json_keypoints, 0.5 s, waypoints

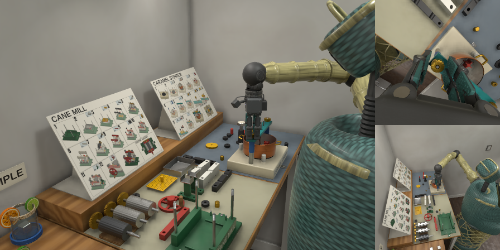R 538 -121 177, -1 0 -100, 79 -62 -1, 37. Base. Camera -284 712 632, 79 -51 -34, -55 -83 -3
{"arm": {"points": [539.0, -120.6, 297.5, 515.3, -103.2, 177.7, 560.2, -138.5, 177.3]}, "base": [0.0, 0.0, 0.000]}

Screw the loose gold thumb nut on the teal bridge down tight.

{"arm": {"points": [539.3, -120.3, 297.5, 522.7, -108.3, 177.6, 553.3, -132.7, 177.3]}, "base": [0.1, 0.0, 0.000]}
